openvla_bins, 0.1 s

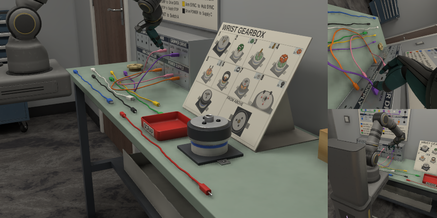R -17 -234 1624, 43 78 45, -38 -30 88, 14, tips 13 20 104, 13 58 106, 6 36 62. Base. Camera 1224, -4 -95 -30

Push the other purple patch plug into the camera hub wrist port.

126 127 127 128 128 128 46 128 128 128 128 128 128 128 128 128 128 128 128
